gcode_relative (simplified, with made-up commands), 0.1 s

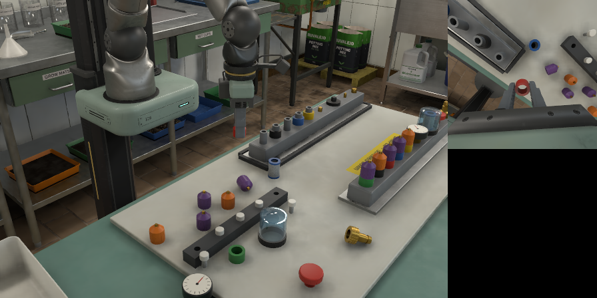R 512 -56 115, 0 0 -100, 71 -71 0, 28. Camera 1079 -722 542, -59 65 -48, 74 68 0

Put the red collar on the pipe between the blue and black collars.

G91 G1 X1.9 Y24.6 Z3.3 A0.0 B0.0 C0.0 S0.0
